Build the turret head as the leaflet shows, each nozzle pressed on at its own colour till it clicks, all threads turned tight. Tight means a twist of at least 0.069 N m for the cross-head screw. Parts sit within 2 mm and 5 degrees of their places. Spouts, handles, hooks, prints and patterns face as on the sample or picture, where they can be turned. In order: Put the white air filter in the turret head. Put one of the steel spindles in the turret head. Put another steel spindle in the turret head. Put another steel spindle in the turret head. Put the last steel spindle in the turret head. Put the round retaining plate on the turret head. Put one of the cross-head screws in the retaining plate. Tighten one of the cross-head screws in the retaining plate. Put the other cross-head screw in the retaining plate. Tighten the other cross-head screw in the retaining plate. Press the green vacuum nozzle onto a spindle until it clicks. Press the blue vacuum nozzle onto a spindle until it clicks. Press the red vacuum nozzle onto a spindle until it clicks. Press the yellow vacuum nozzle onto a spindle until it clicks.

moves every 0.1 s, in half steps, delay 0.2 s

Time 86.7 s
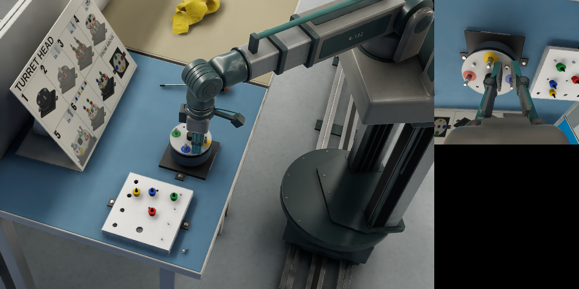C551 R502792486500600500505500400015e523736499

hold
hold
hold
R500502500500500500485
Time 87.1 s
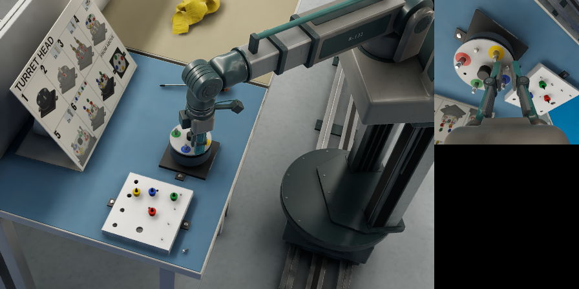C551 R502792486500600500534500406015e523736499

hold
R500502500500500500500
hold
hold
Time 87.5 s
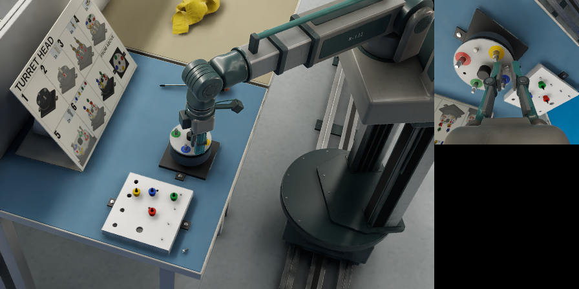C551 R502793486500600500535500406008e524736499

hold
hold
hold
R499500502500546500500
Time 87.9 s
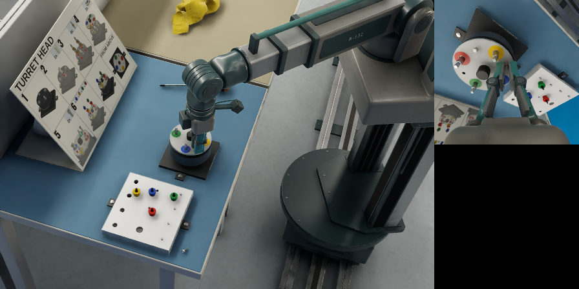C551 R502793486500600500535500406007e524736499

R499500502500592500500
R499500502500632500500
R500500500500648500500
R500500500500654500500
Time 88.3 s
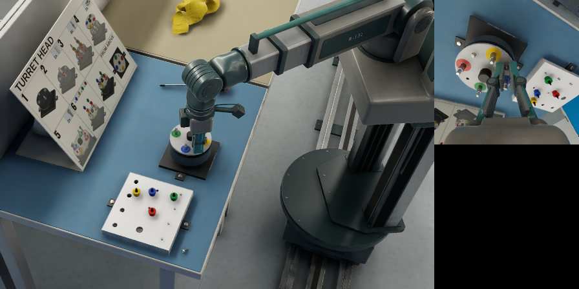C551 R502793486500600500500500400007e523736499

R500500500500656500500
R500500500500656500500
R500500500500656500500
R500500500500656500500
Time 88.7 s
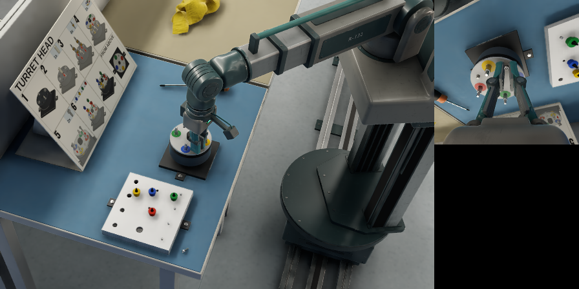C551 R502793486500600500427500432007e524736499

R500500500500656500500
R500500500500656500500
R500500500500656500500
R500500500500656500500
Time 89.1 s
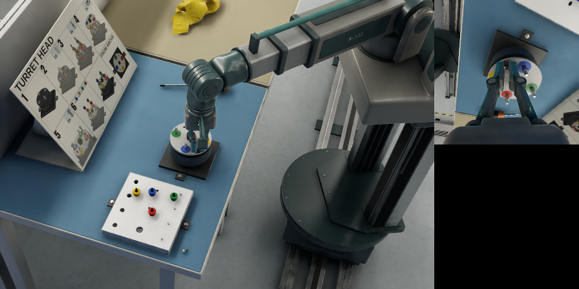C551 R503793486500600500400500509007e524736499

R500500500500656500500
R500500500500656500500
R499500502500656500500
R499500502500658500500
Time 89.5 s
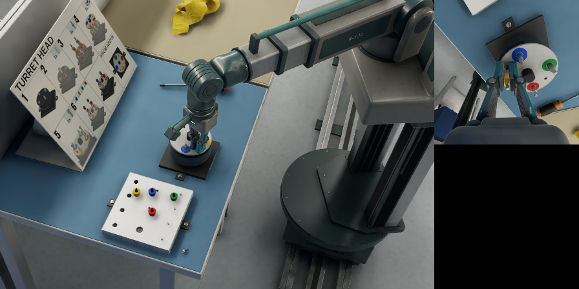C551 R503793486500600500439500580007e524736499

R499500502500658500500
R499500502500656500500
R499500502500656500500
R499500502500656500500
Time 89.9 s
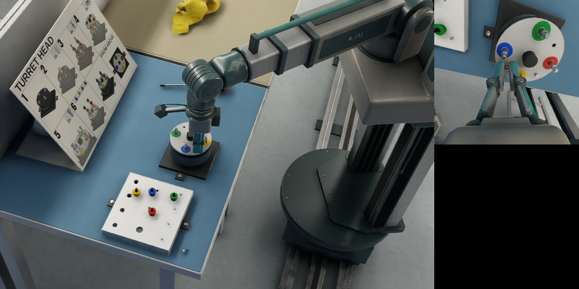C551 R503793486500600500519500598007e524736499

R499500502500656500500
R499500502500656500500
R499500502500656500500
R499500502500656500500
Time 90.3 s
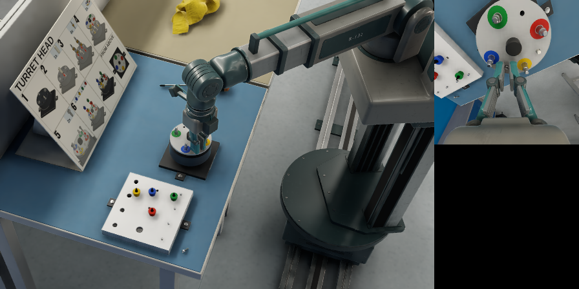C551 R503793486500600500585500552007e524736499

R499500502500656500500
R499500502500656500500
R499500502500650500500
R499500502500614500500
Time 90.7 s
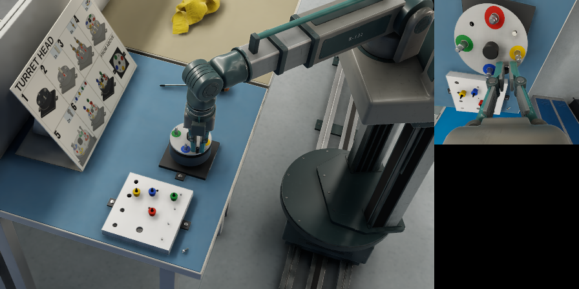C551 R502793486500600500596500472007e524736499

R499500502500570500500
hold
hold
hold
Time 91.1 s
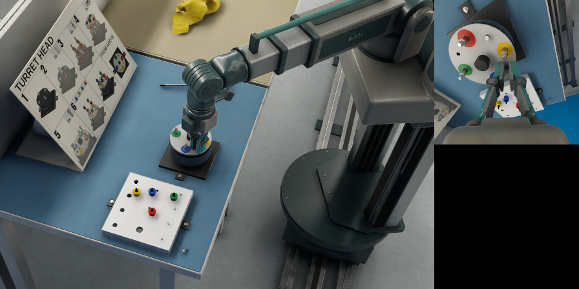C551 R502793486500600500571500430007e524736499

R499500502500502500500
hold
hold
R499500502500500500510
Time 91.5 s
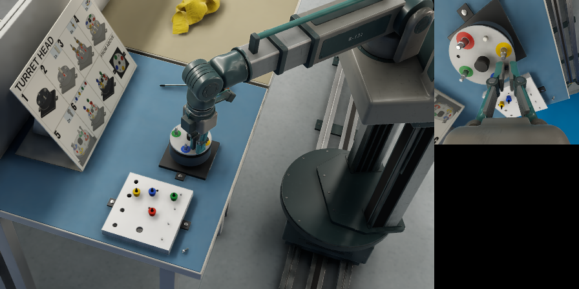C551 R502793486500600500570500428007e524736499

R499500502502500501508
hold
hold
R501502498500492500500
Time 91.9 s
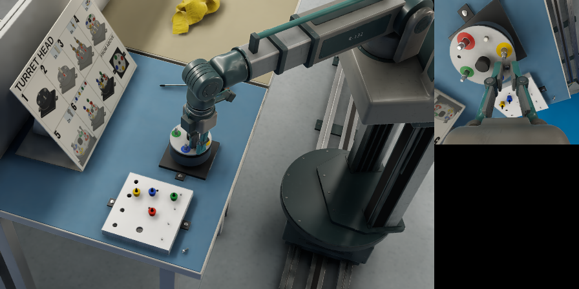C551 R502792486500600500570500428015e524736499

R500500500500452500500
R500498500500408500500
R500498500500372500500
R500498500500354500500
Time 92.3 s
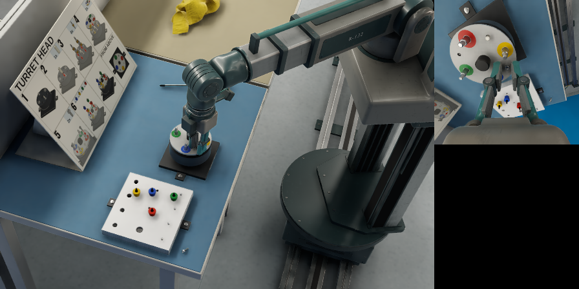C551 R502792486500600500582500442015e524736499

R500498500500348500500
R500500500500344500500
R500500500500344500500
R500500500500344500500
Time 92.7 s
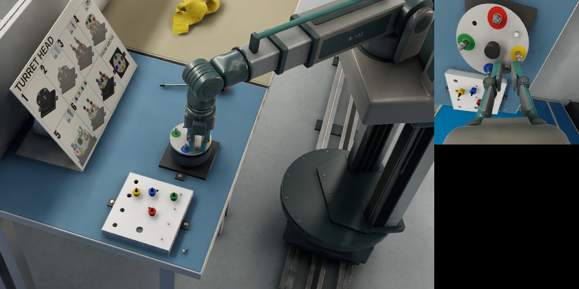C551 R502792486500600500598500518015e524735499

R500500500500344500500
R500500500500344500500
R500500500500344500500
R500500500500344500500
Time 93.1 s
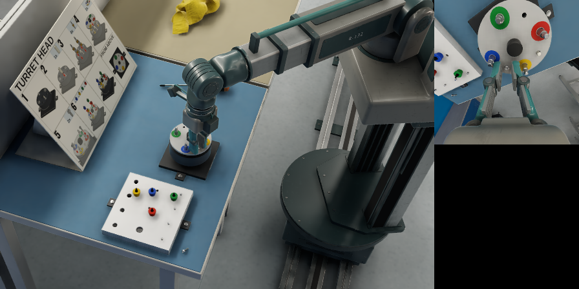C551 R502792486500600500553501585015e524736500

R500500500502344501500
R500500500502344501500
R500500500500344500500
R500500500500344500500
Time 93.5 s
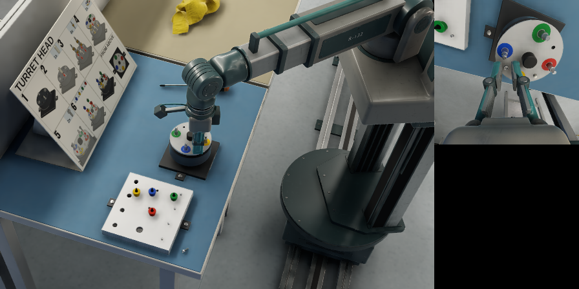C551 R502792486500600500473500596015e524736499

R500500500500344500500
R500500500500344500500
R500500500500344500500
R500500500500344500500
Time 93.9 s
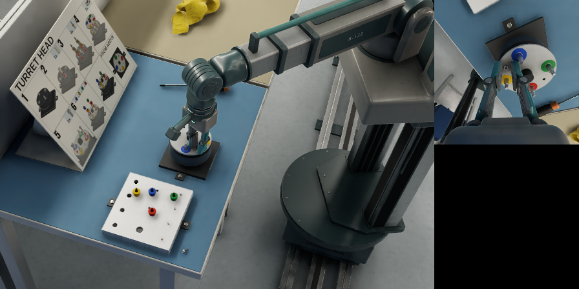C551 R502792486500600500410500545015e524736499

R500500500500344500500
R500500500500344500500
R500500500500344500500
R500500500500344500500
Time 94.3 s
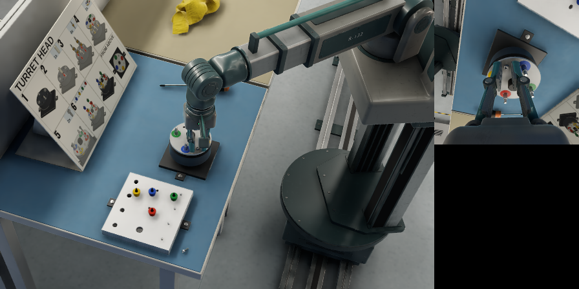C551 R502792486500600500407500464015e523736499

R500500500500344500500
R500500500500344500500
R500500500500344500500
R500500500500352500500
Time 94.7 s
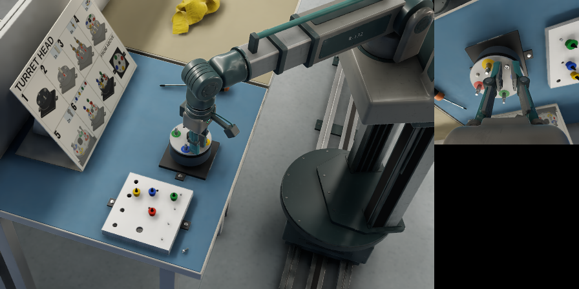C551 R502792486500600500464500407015e523736499

R500502500500388500500
R500504500500430500500
hold
hold
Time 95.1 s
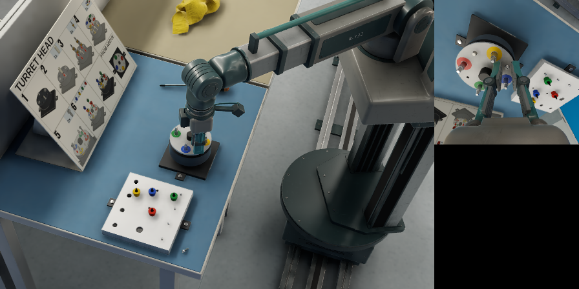C551 R502792486500600500529500404015e523736499

hold
R500502500500500500485
R500502500500500500500
hold
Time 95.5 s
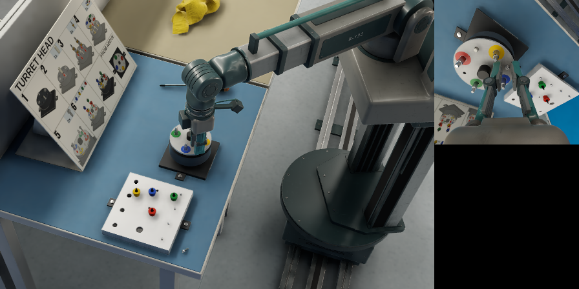C551 R502792486500600500535500406015e523736499

hold
hold
hold
hold
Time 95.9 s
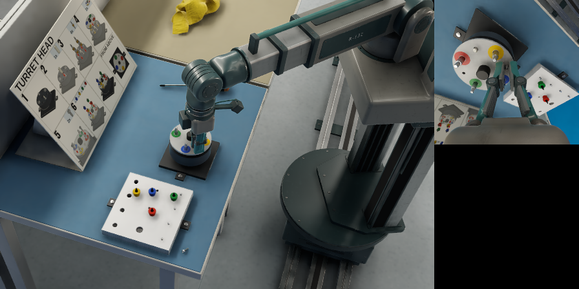C551 R502793486500600500535500406007e523736499

hold
R500500500500546500500
R500500500500592500500
R500500500500632500500
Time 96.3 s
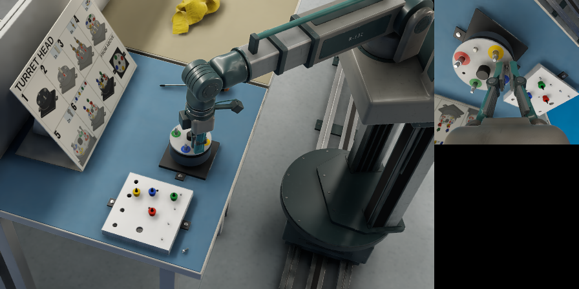C551 R502793486500600500532500405007e523736499

R500500500500648500500
R500500500500654500500
R499502502500656500500
R500502500500656500500
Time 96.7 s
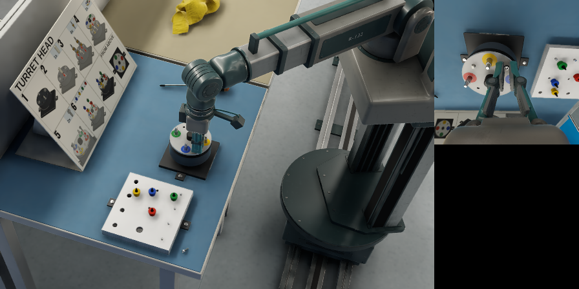C551 R502793486500600500461500408008e523736499

R500502500500648500500
R500502500500610500500
hold
hold
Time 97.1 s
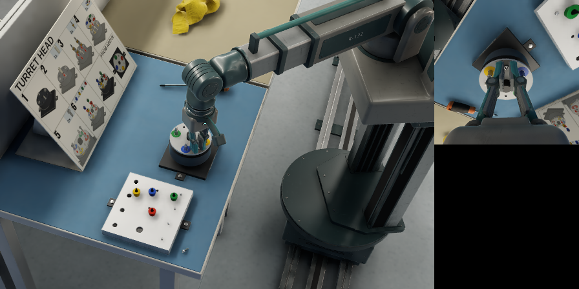C551 R502793486500600500408500462008e524736499

hold
R500500500500504500500
hold
hold
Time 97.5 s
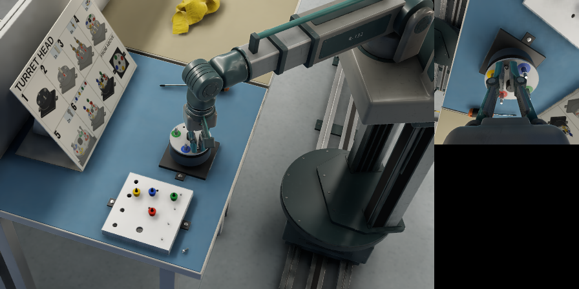C551 R502793486500600500404500473008e524736499

R500500500500500500510
R500500500500500500507
hold
R500502500
hold
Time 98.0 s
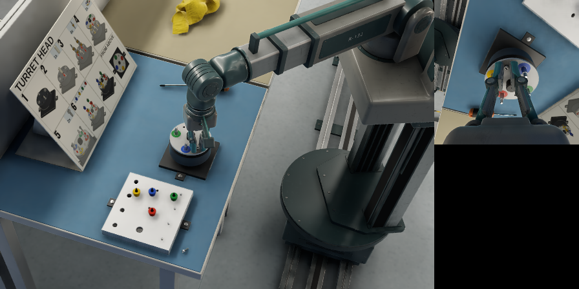C551 R502792486500600500404500473015e524736499

hold
R500484500
R499468495500504500514
R496458470500520500500
R492462438500538500500
R488484401500552500500
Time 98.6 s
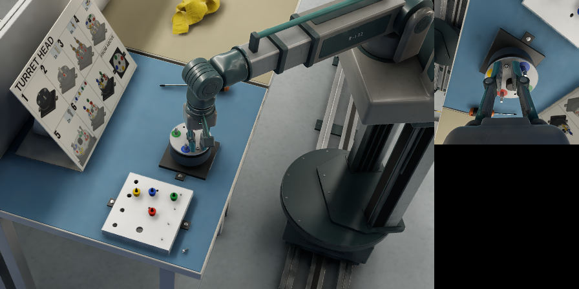C551 R502790486500600500403500474015e523733499

R484506375500560500500
R486522360500562500500
R485530355500564500500
R486534353500564500500
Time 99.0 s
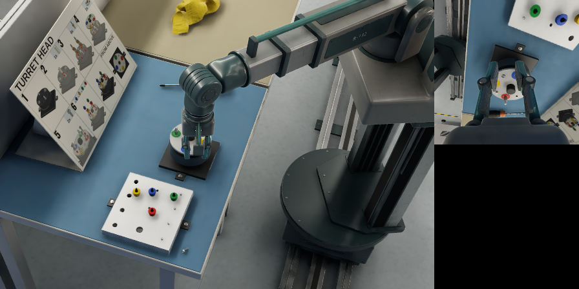C551 R500787471500600500400500501029e520732483

R484534352498564499500
R484534352498564499500
R485534355498564499500
R485540362500564500500
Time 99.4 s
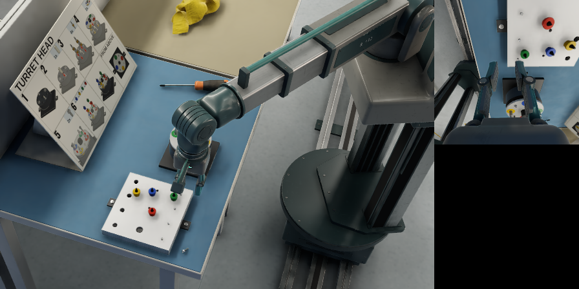C551 R498792448500600500406500534029e516736462

R488548377500562500500
R491552412500552500500
R493552448499538502500
R497538477497522501500
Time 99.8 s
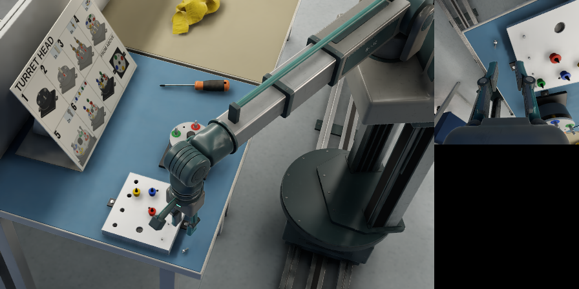C551 R496799427500600501423500564029e512742443

R500522493
hold
R500502500500502500500
hold
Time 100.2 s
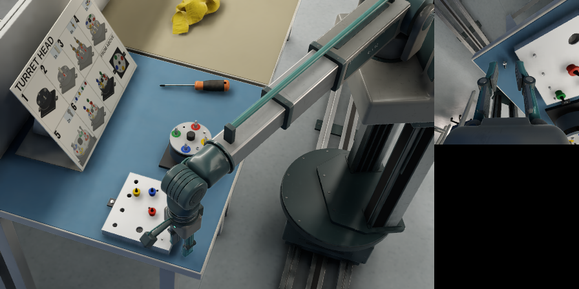C551 R495805423500600500432500573029e512746441

hold
R500502500500502500487
R501502498
R502504497500502500500
R502506497500502500500
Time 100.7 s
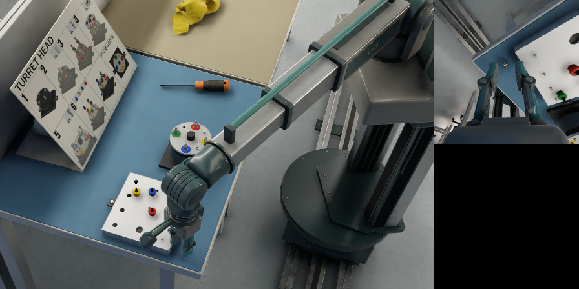C551 R495805423500600500432500574025e512747441

R501514498
R501524498500502500500
R500530500
R500530500
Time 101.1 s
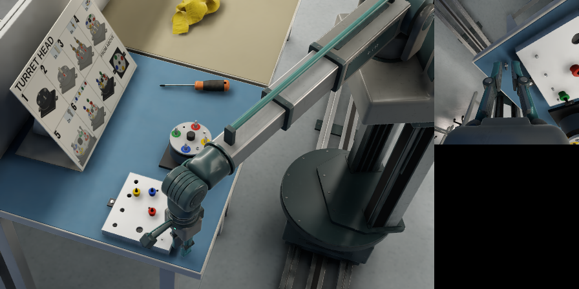C551 R495806422500600500433500574016e512748441

R500520500
hold
R500504500
R500502500500500500492
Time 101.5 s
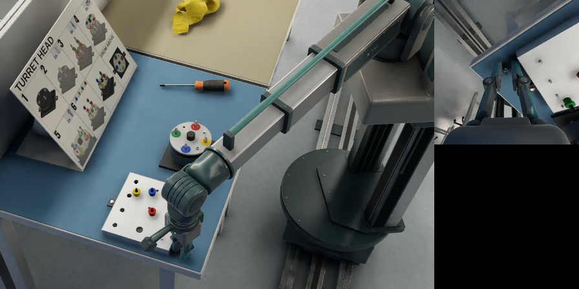C551 R495810422500600500434500575016e512751441

hold
hold
hold
hold
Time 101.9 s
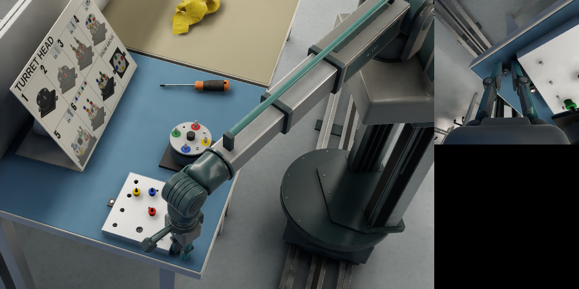C551 R495811422500600500434500575011e512751441

hold
R500500500500500500497
hold
hold
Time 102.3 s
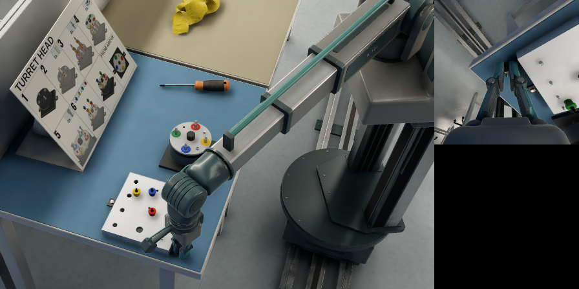C551 R495811422500600500434500575008e512751441

R500492500499490497500
R501482503498480496500
R504474509496458491500
R505470519494438490500
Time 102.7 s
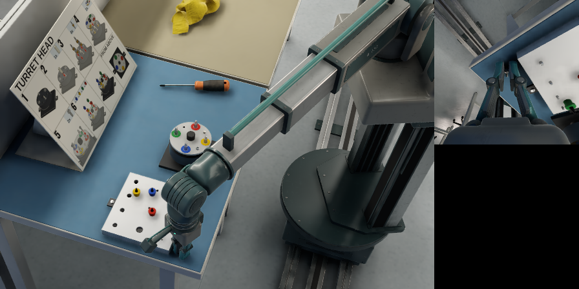C551 R495810422501600500431501572008e512751441

R510474534492422486500
R513482545490414485500
R517488554486412485500
R518490557483410486500
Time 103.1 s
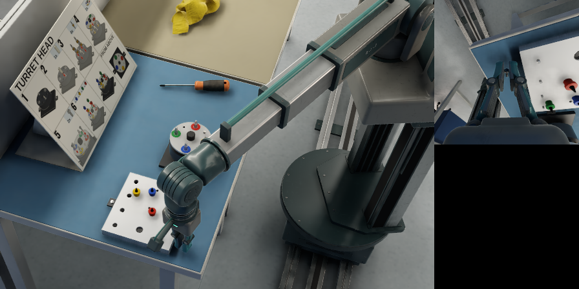C551 R497806426508600497410508543008e510747446

R519490559480410486500
R519490559480410486500
R516492560479410488500
R518492561476410489500
